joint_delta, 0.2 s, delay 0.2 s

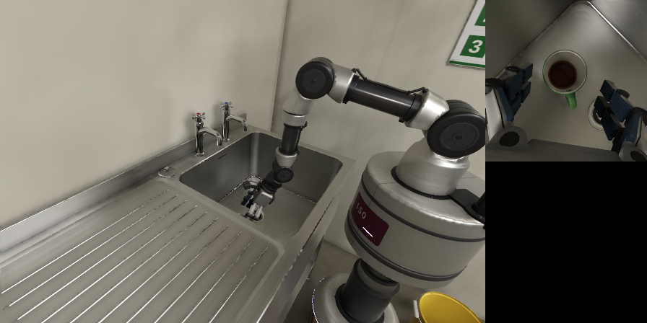R joints 34 73 105 -22 -25 2, 473 -249 131, 44 -10 -89, -23 -97 0, 102. Torso joints 148. Camera 651 461 840, -18 -83 -53, -98 17 6

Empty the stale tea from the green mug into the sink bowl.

R486585398501517514500
